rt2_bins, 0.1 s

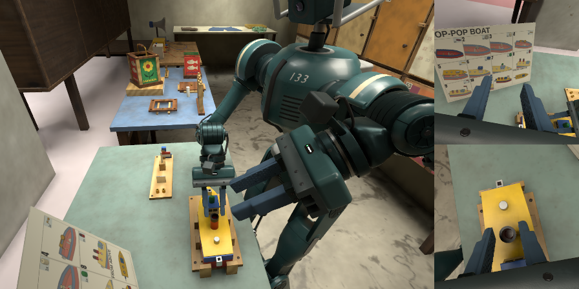R 367 107 936, 15 47 -87, 96 -29 1, 33. L 424 315 1205, 75 -35 -56, -42 -91 -1, 40. Base. Camera 556 514 1441, -36 -76 -54, -91 41 2

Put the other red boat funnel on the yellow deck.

0 128 127 135 128 128 126 179 129 122 131 128 129 125 162 128 128 128
